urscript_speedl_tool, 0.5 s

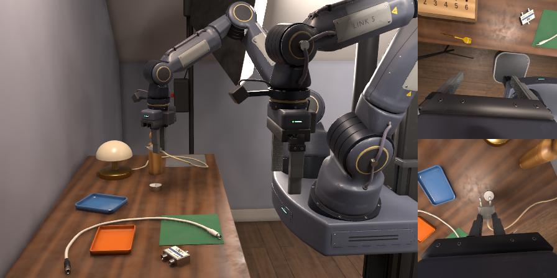R -145 350 1293, 0 100 1, 52 -1 86, 21. L 133 250 747, 0 100 0, -9 0 100, 110. Base. Camera 490, 0 24 97, 100 0 0

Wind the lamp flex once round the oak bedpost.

speedl(in_tool([0.104, -0.014, 0.012, 0.00, -0.01, 0.69]), a=5) # right
rq_move(254) # right
speedl(in_tool([0.000, 0.000, 0.000, 0.00, 0.00, 0.00]), a=5) # left
rq_move(0) # left
set_base([0.000, 0.000, 0.000])
